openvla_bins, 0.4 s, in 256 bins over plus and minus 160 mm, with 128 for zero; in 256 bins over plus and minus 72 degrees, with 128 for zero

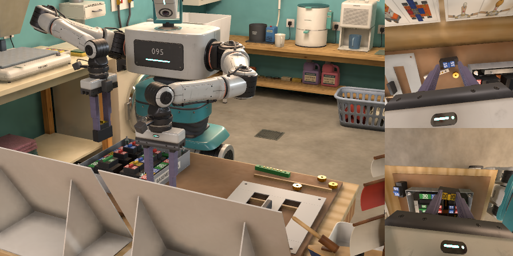R -305 -12 1803, 1 94 34, 56 -29 78, 41. L -86 156 1486, 0 94 34, -92 -13 38, 58. Base. Camera 749, -1 -94 -34

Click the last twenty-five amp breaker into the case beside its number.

152 134 112 128 180 147 63 128 128 128 128 128 128 116 128 128 128
